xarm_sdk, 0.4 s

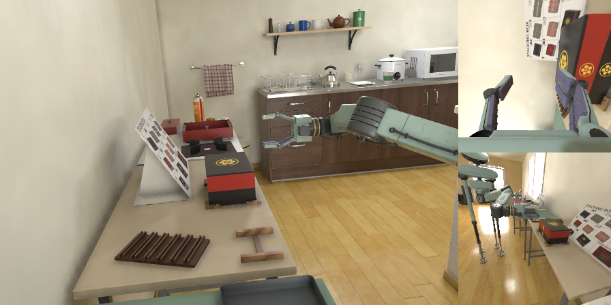R 931 201 1006, 38 92 1, -1 1 -100, 80. Base. Camera -78 847 1290, 86 -43 -28, -46 -88 -7
arm.set_servo_cartesian([930.7, 201.4, 1006.2, -89.7, 0.6, -22.5])
arm.set_gripper_position(567)
base.move(0.0, 0.0, 0.0)

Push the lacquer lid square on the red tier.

finish()
